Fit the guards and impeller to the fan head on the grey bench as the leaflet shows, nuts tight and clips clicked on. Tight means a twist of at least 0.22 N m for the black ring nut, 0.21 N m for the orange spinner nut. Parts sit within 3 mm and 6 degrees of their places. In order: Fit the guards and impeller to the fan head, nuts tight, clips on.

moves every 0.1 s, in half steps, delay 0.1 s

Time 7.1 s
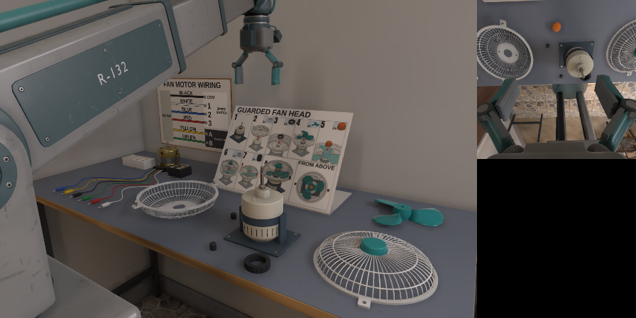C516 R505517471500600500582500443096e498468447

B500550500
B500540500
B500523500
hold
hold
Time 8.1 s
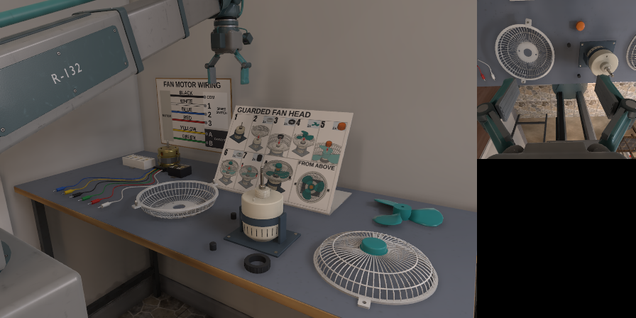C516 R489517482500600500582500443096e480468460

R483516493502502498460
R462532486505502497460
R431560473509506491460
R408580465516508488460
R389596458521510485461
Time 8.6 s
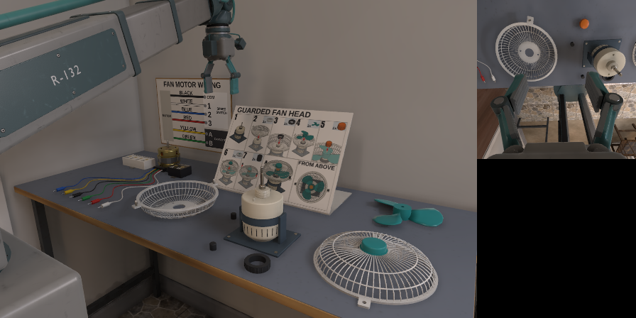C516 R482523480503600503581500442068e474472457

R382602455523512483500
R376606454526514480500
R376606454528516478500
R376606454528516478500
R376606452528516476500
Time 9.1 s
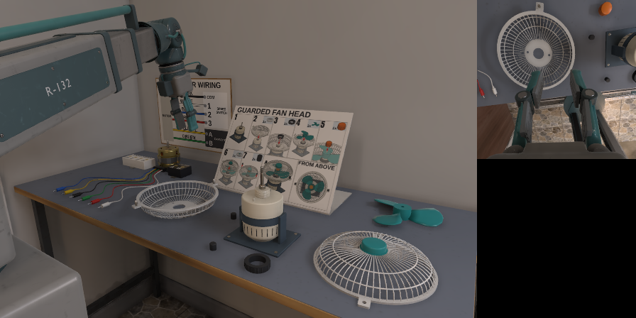C516 R458544471517597519575499434036e446492438

R376606452526514476500
R376606452526514476500
R378606452524514478500
R380606454522512479500
R389608458517510481500
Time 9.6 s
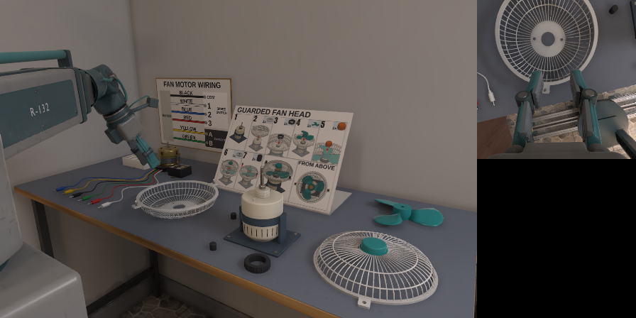C516 R434565461536588532568500426036e417514419

R404606466515508484500
R434592479510506489500
R465570492
R488542500
hold
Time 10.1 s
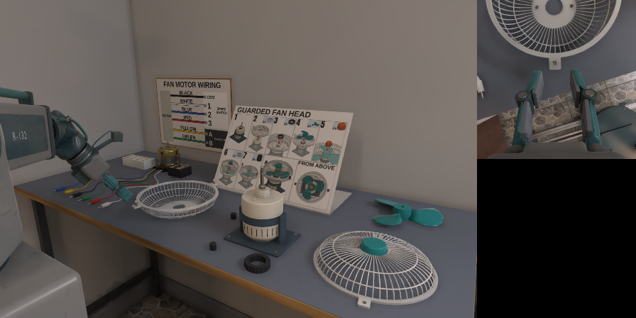C516 R418584456546581538564500423036e398533410

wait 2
R500500500
hold
R505512505
R514532514
R525552522
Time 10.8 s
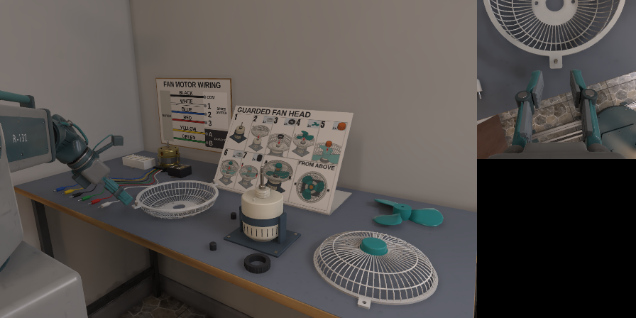C516 R418586456545581537564500423036e398536411

R534566530
R534564528
R528552525502500500500
R519536517
hold
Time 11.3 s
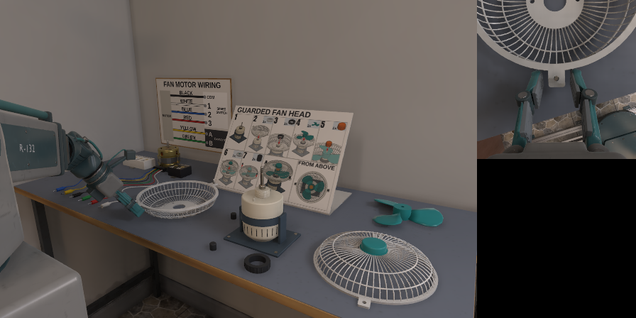C516 R424597461545581538564500423036e402545416

hold
R502502500
R500500500500500500464
hold
R500500500
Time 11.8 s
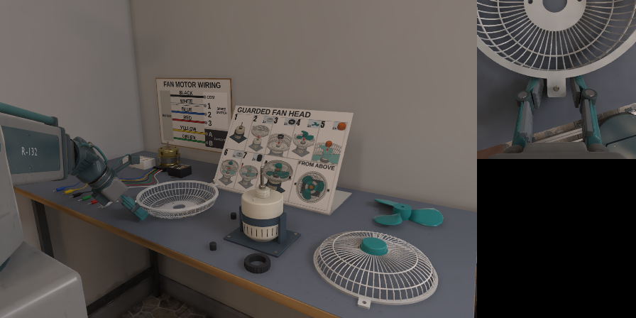C516 R425600462545581538564500423036e403547417

hold
hold
hold
hold
hold
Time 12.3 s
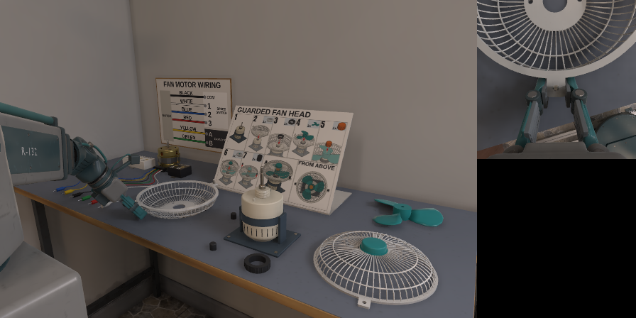C516 R425600462545581538564500423018e403547417

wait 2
R484488514
R465470527500496500500
R449432540500488500500
R445394540500476500500
R463358527500468500500
R485336508502462498500
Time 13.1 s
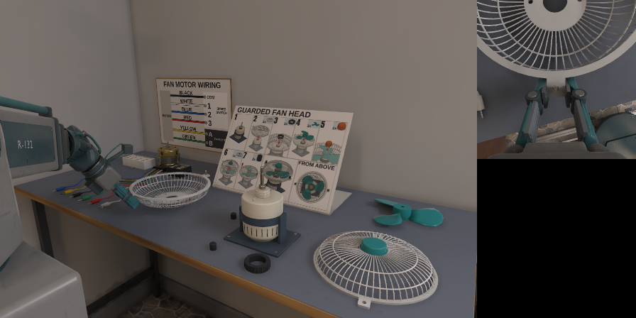C516 R420594467544581539567500425017e399540421

R509328491502460498500
R528326480502458498500
R538328476502458498500
R544330477502456498500
R548330479502454498500
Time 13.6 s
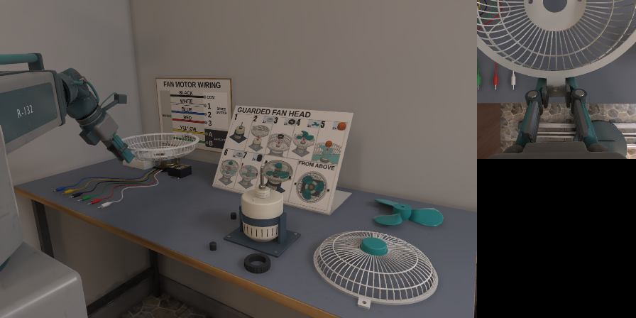C516 R419558467529582550586500448017e406513414

R550332482502452498500
R549340488502454498500
R546354489502456498500
R553390484502462498500
R567428474502464498500
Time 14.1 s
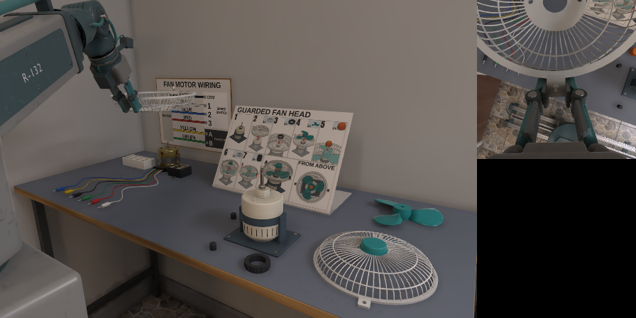C516 R429524463512581557598501479017e421487407

R597464453502466500500
R622484435502462500500
R644494422502460500500
R653498417502460498500
R655500418502460498500
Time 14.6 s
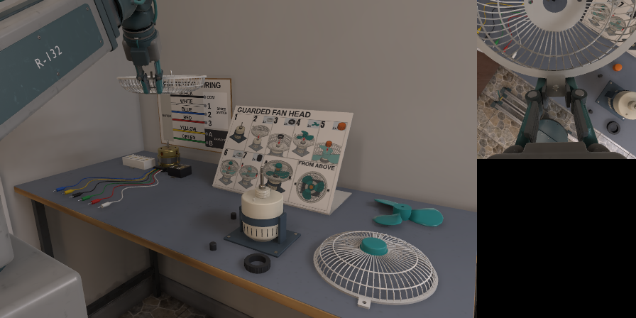C516 R448515454496581558600501506017e443480399

R657502420500458498500
R658502422500458498500
R660500423500458498500
R662500425500458498500
R662500425500458500500
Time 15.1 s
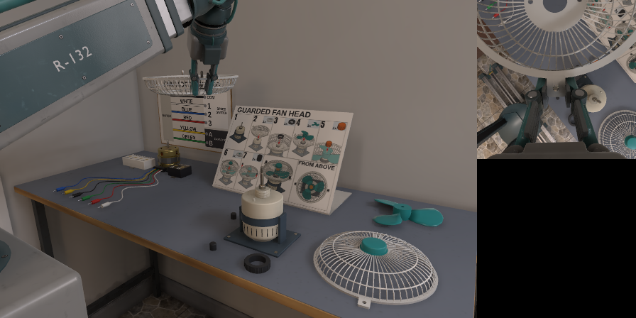C516 R476515439480581556595501532017e477479388

R664502427500458500500
R664508427500458500500
R659526428498460500500
R653548433498460500500
R632586448498462500500
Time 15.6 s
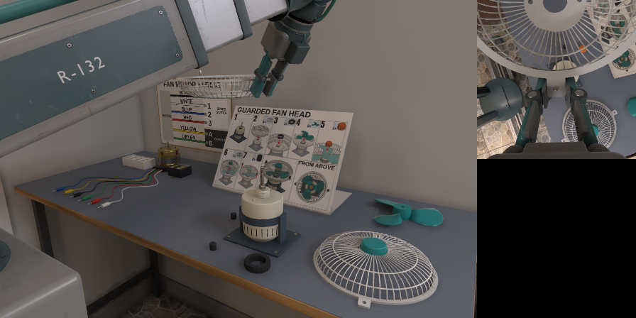C516 R509516424465580548581500559017e513479383

R609618467500462500500
R575642488500466500500
R548646504500470500500
R525622510498480498500
R513590510500488498500
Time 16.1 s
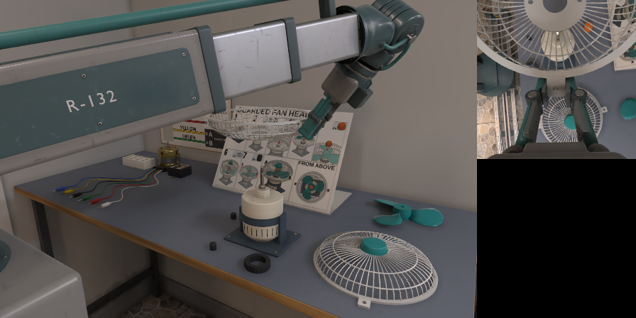C516 R533539416452580536561501579017e538497384

R505552505
R502524502500498500500
hold
R500500500
hold
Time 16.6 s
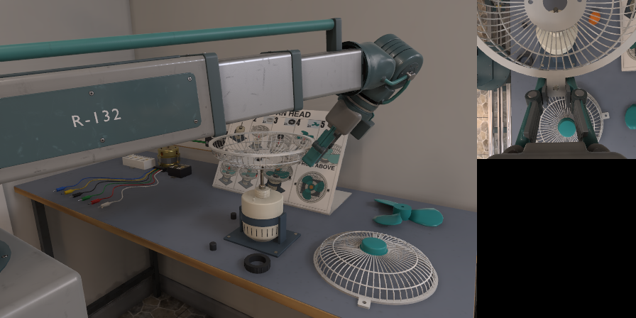C516 R534550417451581533556500583017e540506386

hold
R500500500502500502500
R500504500
R502522500
R502544500
R502566500502498502500
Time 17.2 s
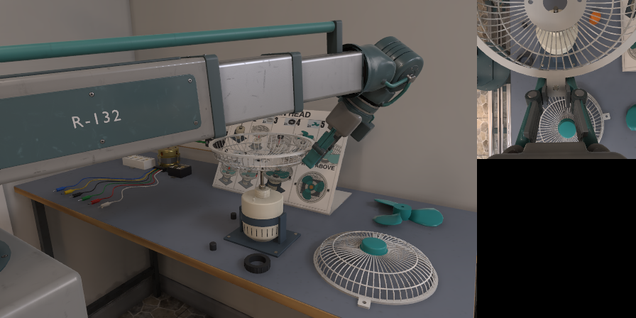C516 R534552417451581533556501583017e540507386

R502576500
R500576498
R500566500
R500552500
R500538500
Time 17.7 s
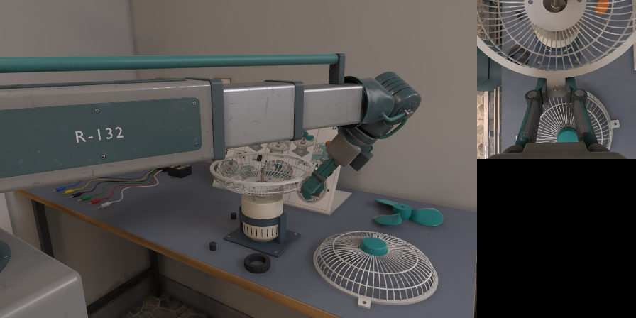C516 R535566417450580533555501583017e541520386

R500530500
R500524498
R500518500
hold
hold
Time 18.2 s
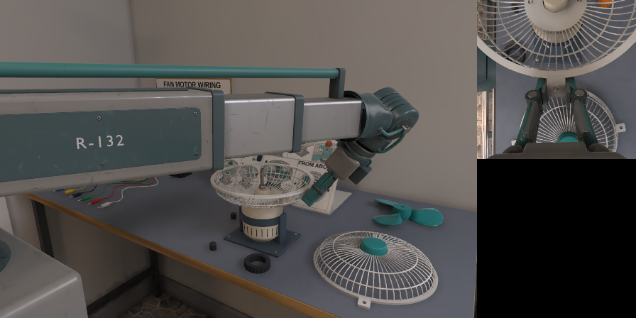C516 R535572417450580533555500583017e541525386

hold
R500500500500500500512
hold
hold
hold
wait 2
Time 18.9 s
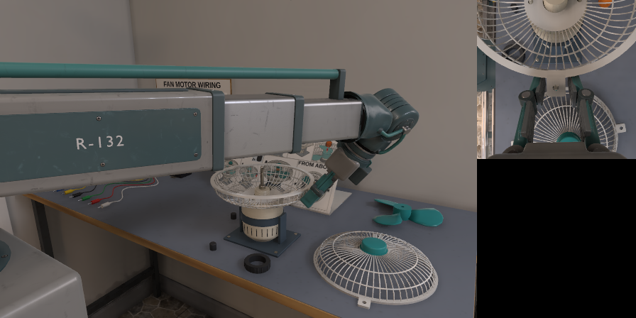C516 R535572417450580533555500583030e541526386

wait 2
R511484492
R521466485
R534446475
R536442467500502500500
R522462451500506500500
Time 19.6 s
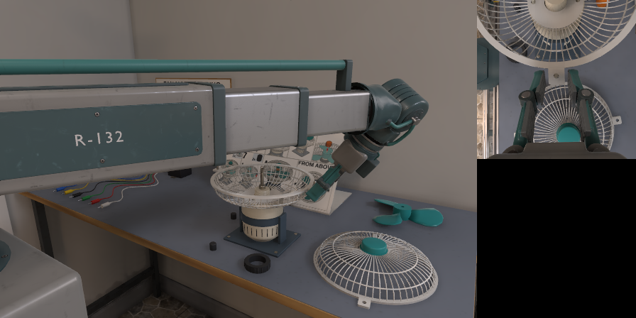C516 R537568415450580533555500583030e544522385

R501492433500512500540
R473532415498522500500
R454558406498532498500
R430578416498540498500
R413584437498546498500
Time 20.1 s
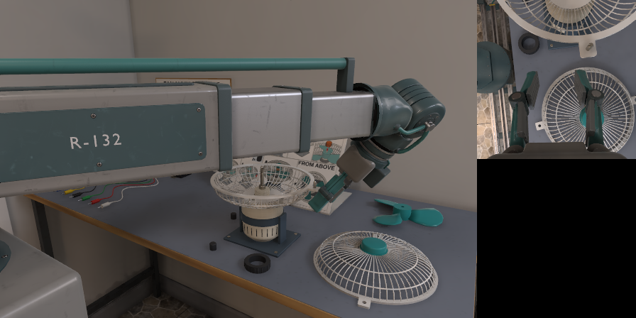C516 R536569400455580539566501575054e540521371

R394586469496548497500
R385584498496550497500
R386582518496544497500
R398578528498538498500
R427566529498524498500
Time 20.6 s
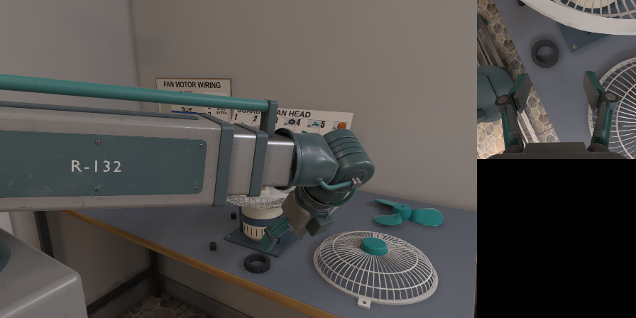C516 R515586396471582550587500550070e511535358

R453552525
R477530517
R491516509500502500500
R497504504
hold
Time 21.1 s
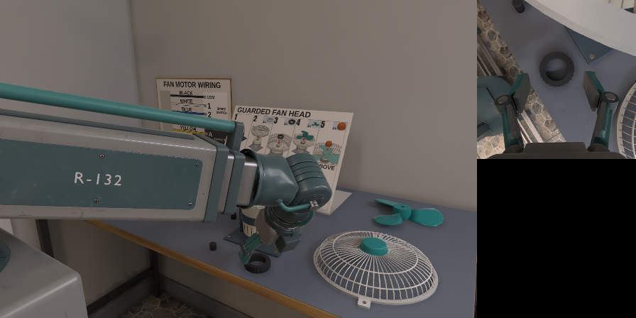C516 R507595400476582552590500543070e499542360

hold
R496516510
R491530519
R488538524
R490536523
R494522515
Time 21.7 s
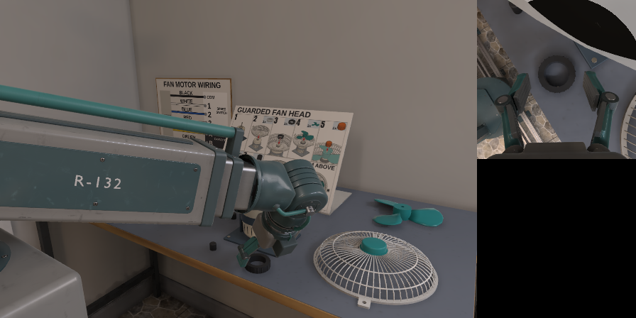C516 R506598402476582552590500543070e498545362

hold
hold
R500500500500500500460
R500500500500500500460
R500500500500500500460
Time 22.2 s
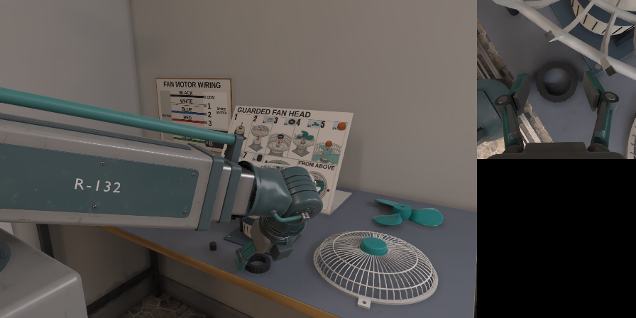C516 R505601404476582552590500543070e498547363

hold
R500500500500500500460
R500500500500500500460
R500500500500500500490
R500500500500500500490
